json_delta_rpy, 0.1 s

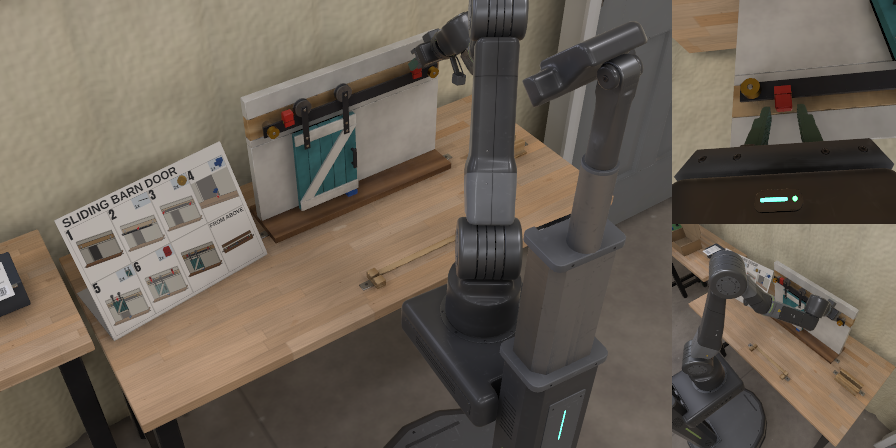R 661 -207 347, 70 5 -71, -7 100 0, 34. Base. Camera -846 713 1430, 68 -30 -67, -44 -90 -4

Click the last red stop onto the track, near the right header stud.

{"arm": {"position": {"x": -19.4, "y": -2.0, "z": 5.4}, "grip": 0.45}}
